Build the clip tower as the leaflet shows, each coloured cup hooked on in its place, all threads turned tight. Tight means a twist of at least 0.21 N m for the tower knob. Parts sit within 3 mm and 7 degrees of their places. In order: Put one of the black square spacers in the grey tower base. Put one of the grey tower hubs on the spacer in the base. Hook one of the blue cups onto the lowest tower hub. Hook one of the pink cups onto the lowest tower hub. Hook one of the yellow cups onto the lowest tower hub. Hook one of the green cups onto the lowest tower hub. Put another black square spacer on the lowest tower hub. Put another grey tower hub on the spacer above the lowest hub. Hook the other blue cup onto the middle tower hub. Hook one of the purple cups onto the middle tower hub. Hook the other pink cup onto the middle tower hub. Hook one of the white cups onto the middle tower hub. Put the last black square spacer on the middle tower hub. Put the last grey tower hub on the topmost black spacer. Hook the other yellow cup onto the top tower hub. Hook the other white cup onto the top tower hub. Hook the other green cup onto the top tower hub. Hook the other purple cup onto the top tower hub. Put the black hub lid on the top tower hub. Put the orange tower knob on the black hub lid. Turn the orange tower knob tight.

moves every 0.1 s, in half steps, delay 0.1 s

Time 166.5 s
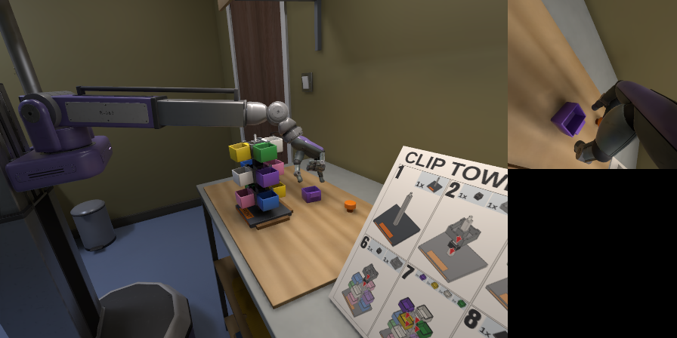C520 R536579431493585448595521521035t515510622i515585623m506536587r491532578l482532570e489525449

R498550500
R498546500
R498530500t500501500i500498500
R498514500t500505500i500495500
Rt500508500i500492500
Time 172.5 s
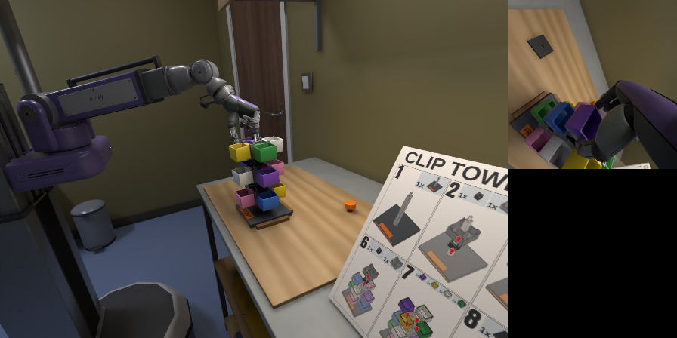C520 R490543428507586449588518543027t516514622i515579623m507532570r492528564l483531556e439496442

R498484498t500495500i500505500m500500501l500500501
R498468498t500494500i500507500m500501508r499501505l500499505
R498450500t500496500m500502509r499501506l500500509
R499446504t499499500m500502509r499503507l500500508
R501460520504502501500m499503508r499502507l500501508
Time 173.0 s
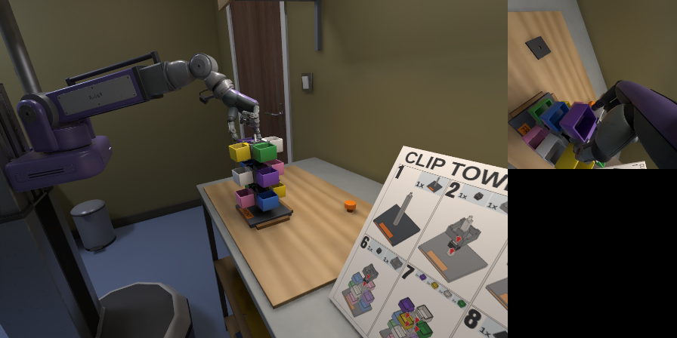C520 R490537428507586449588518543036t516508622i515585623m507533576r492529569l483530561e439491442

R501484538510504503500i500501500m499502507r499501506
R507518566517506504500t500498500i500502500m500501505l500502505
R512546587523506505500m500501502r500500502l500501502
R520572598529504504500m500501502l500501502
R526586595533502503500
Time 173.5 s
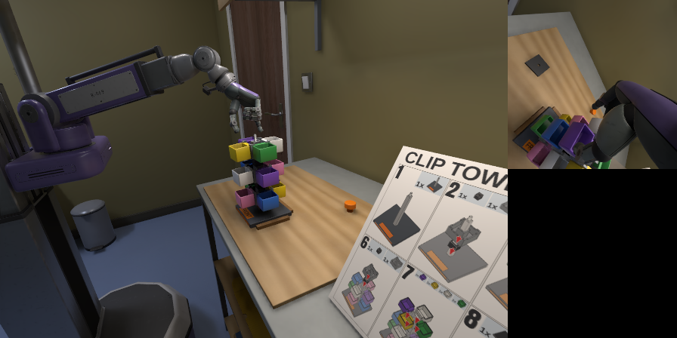C520 R491535437504589455589517542039t515508622i515587623m506536585r491531577l482532569e441490448

R532598586535498503500
R536604580535496503500
R539608573535494503500
R538606569533494503500
R535596560529494504500
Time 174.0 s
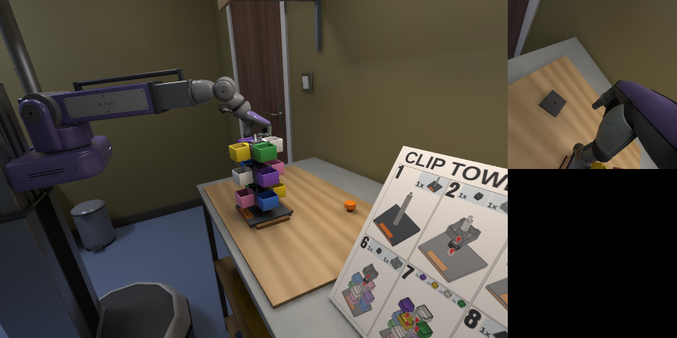C520 R498560461501598482588508546041t515506622i515588622m506537586r491531578l482532570e450508454

R527580549525496503500
R519556534518496501500
R511534521512498500500
R505516509
hold
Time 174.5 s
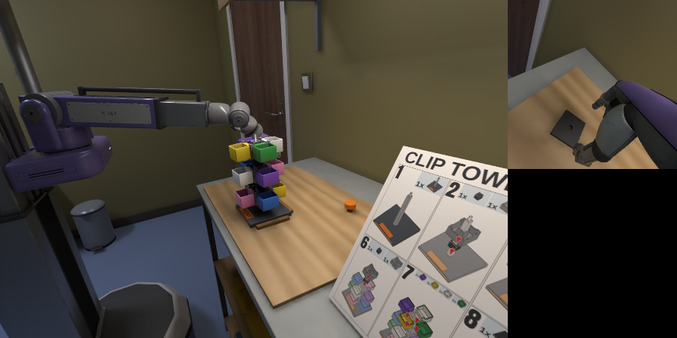C520 R505578473498600500586502550041t515506622i515588622m506537586r491531578l482532570e458524456

hold
hold
hold
R498506500
R496516503502498500500
R497534505
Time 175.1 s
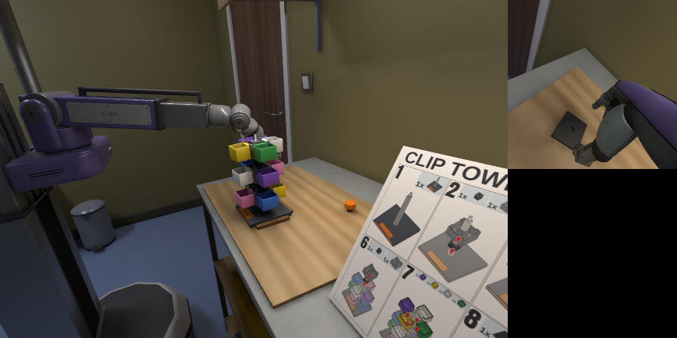C520 R505579473498600501587501550041t515506622i515588622m506537586r491531578l482532570e459525456

R497548505
R497556505
R498552502
R498538500
R498524500
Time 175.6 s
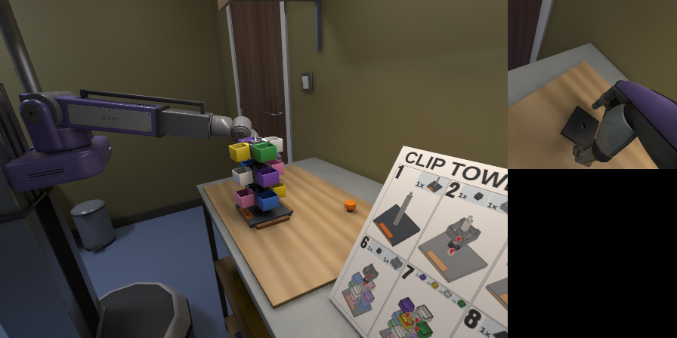C520 R504590475498600502586501551041t515506622i515588622m506537586r491531578l482532570e459534456

hold
hold
Rt501501500
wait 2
Rt501503500i500497500
Rt500507500i500493500
Rt500510500i500491500
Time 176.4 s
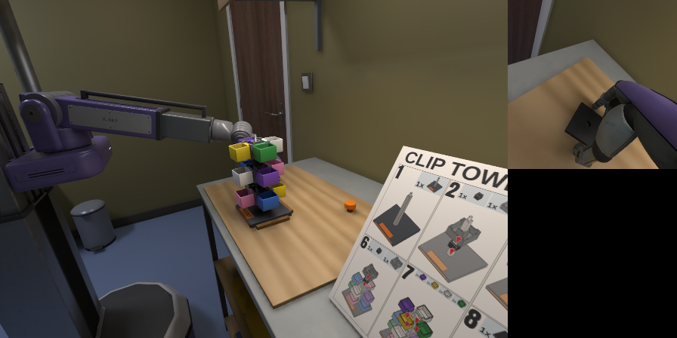C520 R504593475498600501586501551040t515507622i515587623m506537586r491531578l482532570e459537457

Rt501511500i500491500
Rt501509500i500493500
Rt501500500i500495500m500499500r500500499
Rt500501500i500494500m500498497r500499496l501500498
R500502500m500498496l501499496
Rm500498496r500499496
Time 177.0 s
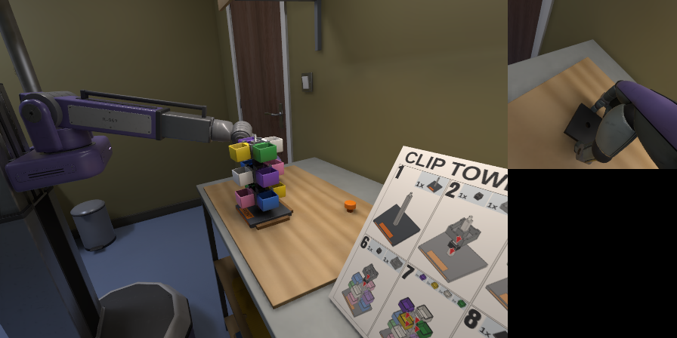C520 R504593475498600501586501551033t515510622i515579623m506536586r491531577l482532569e459537457

Rm500499496r500499496l501499497
hold
Rm500500497r500499496
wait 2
R500486498
R499466496
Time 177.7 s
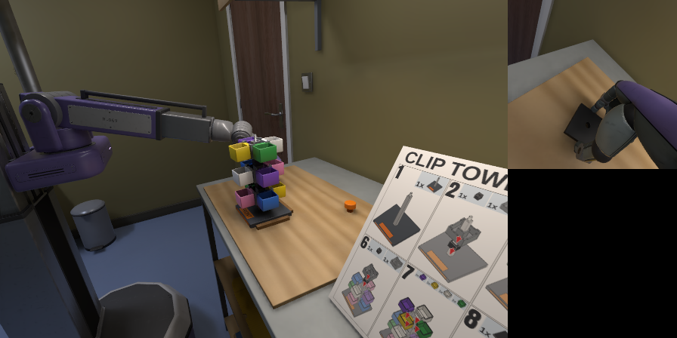C520 R504593475498600501586501551032t515510622i515579623m506534579r492529572l483531564e459537457

R498432484
R496402470
R496378454500502500500
R496370446500504500500
R495366436
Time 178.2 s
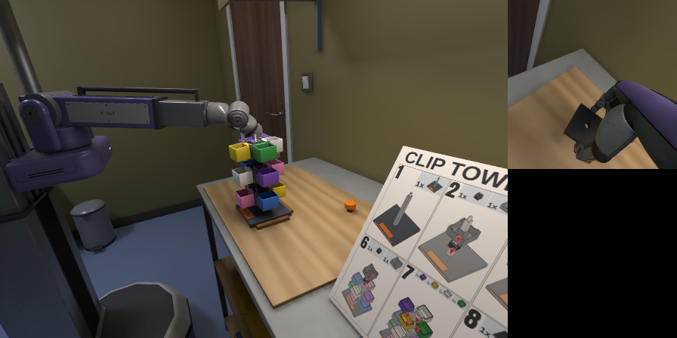C520 R504573469498600502586501550032t515509623i515579623m506534579r492529572l483531564e458523453

R494370432498504502500
R493372424
R490378419500504502500
R487386407
R483400395500502500500
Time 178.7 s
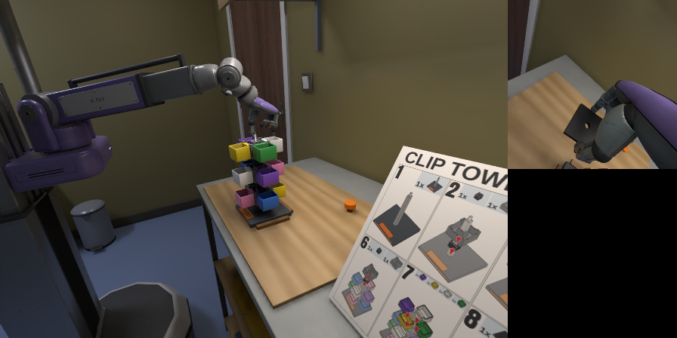C520 R503542451498600501588501547032t515509623i515579623m506534579r492529572l483531564e457497439

R477420382
R474442374500502500500
R475468380
R479492396
R485508425t499502499i501496500l501501500
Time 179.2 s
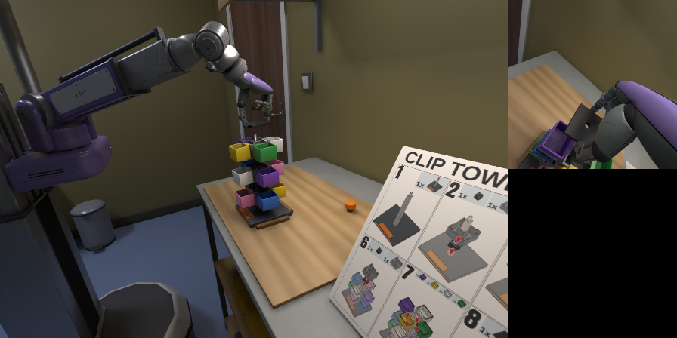C520 R498528426498600502589501546032t515509623i515579623m506534579r492529572l483531564e453482417

R492514455
R495510480
hold
hold
R500500502
hold
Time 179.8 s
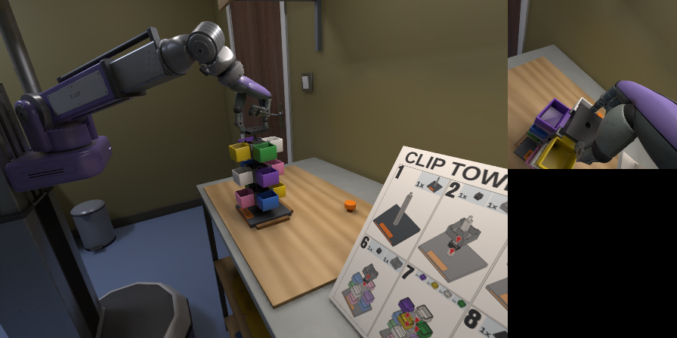C520 R496530415498600502589501546032t514509622i516579623m506534579r492529571l483531563e451484407

hold
R499502504500502500500
R497508507498504500500
R497514507498504500500
R499518504
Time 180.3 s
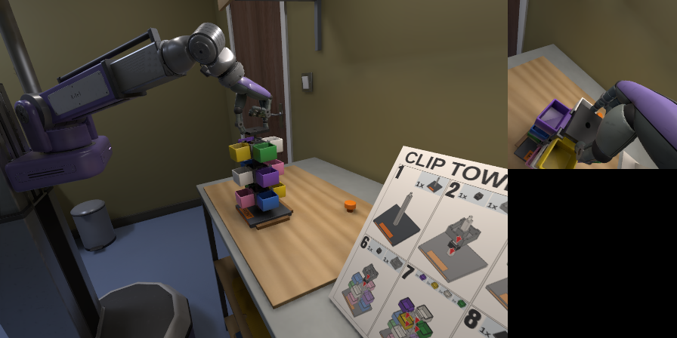C520 R496531416498600501589502545032t514509622i516579623m506534579r492529571l483531563e451485408

R498520502
R498520500
R498516500
R500512500
R500508500
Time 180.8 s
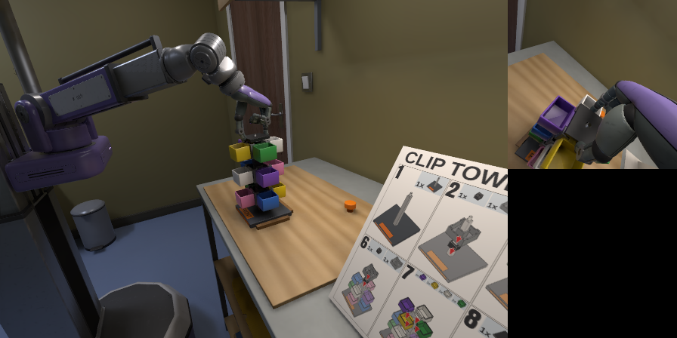C520 R496535416497600501590502545032t514509622i516579623m506534579r492529571l483531563e451488409

hold
hold
R498498500t501502500
hold
Rt501501500i500498500r500500499
